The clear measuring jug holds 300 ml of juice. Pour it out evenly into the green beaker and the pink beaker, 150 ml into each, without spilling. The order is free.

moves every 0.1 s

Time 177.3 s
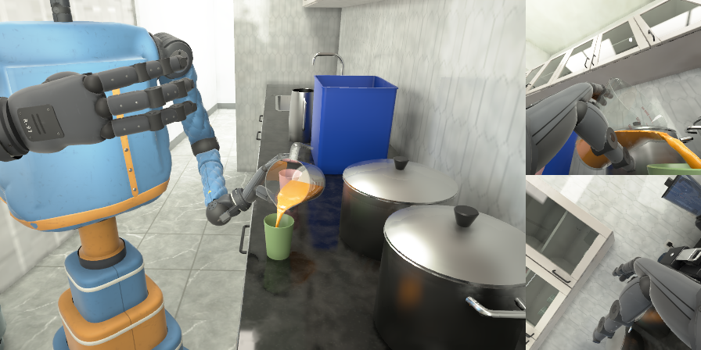C523 R465516360559486579579489439096t517487622i529606624m506607625r482607621e359568365 L520598471598503479490593465096t517517620i530388619m506391623r482393622e453597545

L499498501i504516505m498510502r497507501
Li504516505m498510502r497507502
Li504516505m498511502r497507502
Li504516505m498511502r497507502
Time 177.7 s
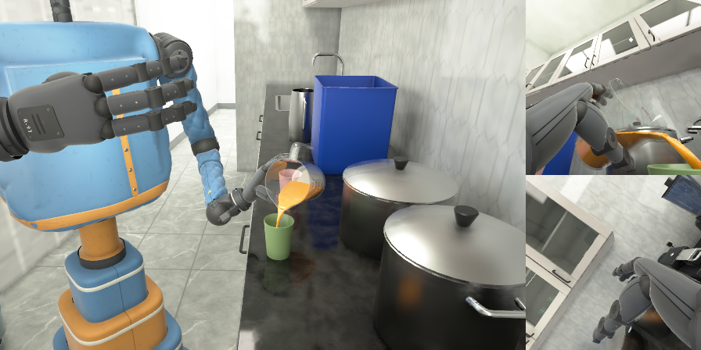C523 R465516360559486579579489439096t517487622i529606624m506607625r482607621e359568365 L520598471598503479490593465096t517517620i530388619m506391623r482393621e453597545

L499498501501500500500i504516505m498511502r497508502
Li504516505m498511502r497508502
Li504516505m498511501r497507502
Li504516505m498511501r496507502
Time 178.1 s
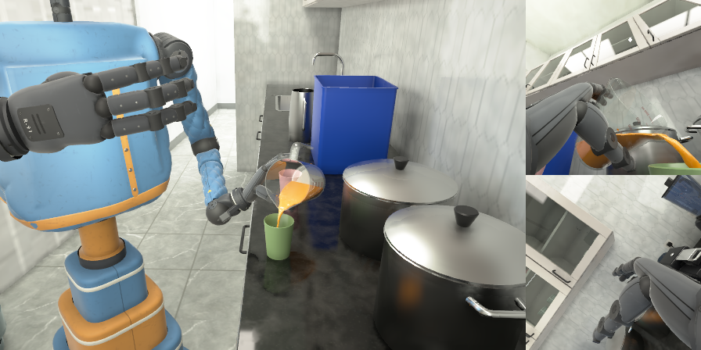C523 R465516360559486579579489439096t517487622i529606624m506607625r482607621e359568365 L520598471598503479490593466096t517517620i530388619m506391623r482393621e453597545

Li504516505m498511502r496507502
Li504516505m498510502r496508502
Li504516505m498510502r496508502
Li504516505m498511502r496508502
